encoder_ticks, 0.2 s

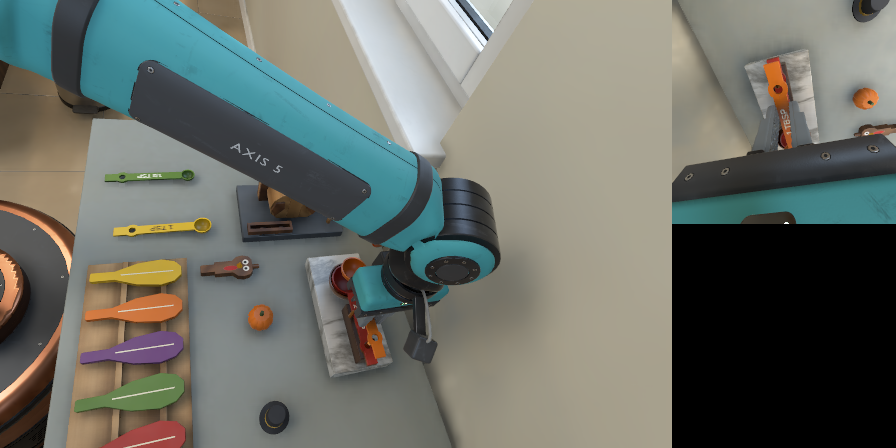R joints 15 16 92 0 72 -112, 787 -187 844, 0 0 -100, -99 -12 0, 15. Camera 577 -365 1322, 29 55 -78, 96 -12 27
2214,2234,3091,2052,2863,778,15

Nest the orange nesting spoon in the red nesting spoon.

2213,2239,3105,2052,2844,772,0
